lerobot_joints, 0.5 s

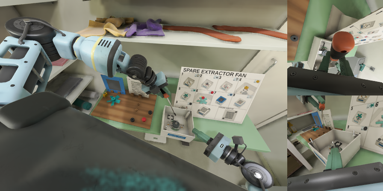R joints 3 24 -6 123 -101 53 -53, 388 -124 950, 47 85 -25, 87 -49 0, 0. L joints 122 42 -116 119 -97 34 -78, 460 69 1063, 31 -56 -77, 25 -73 64, 26. Torso joints 496. Base. Camera 114 33 1418, 61 27 -74, 41 -91 0
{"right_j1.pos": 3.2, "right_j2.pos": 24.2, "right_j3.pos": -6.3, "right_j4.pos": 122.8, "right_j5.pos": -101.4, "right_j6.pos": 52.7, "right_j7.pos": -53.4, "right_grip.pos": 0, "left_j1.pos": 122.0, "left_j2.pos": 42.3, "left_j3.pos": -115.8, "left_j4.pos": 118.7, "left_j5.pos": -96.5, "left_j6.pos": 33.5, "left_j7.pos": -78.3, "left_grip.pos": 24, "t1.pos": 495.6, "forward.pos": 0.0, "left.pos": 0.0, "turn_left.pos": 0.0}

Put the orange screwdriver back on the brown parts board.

{"right_j1.pos": 3.3, "right_j2.pos": 24.4, "right_j3.pos": -6.4, "right_j4.pos": 122.5, "right_j5.pos": -102.0, "right_j6.pos": 52.8, "right_j7.pos": -53.1, "right_grip.pos": 0, "left_j1.pos": 119.5, "left_j2.pos": 54.0, "left_j3.pos": -115.9, "left_j4.pos": 117.7, "left_j5.pos": -78.2, "left_j6.pos": 35.3, "left_j7.pos": -83.9, "left_grip.pos": 0, "t1.pos": 495.3, "forward.pos": 0.2, "left.pos": 0.0, "turn_left.pos": 0.0}
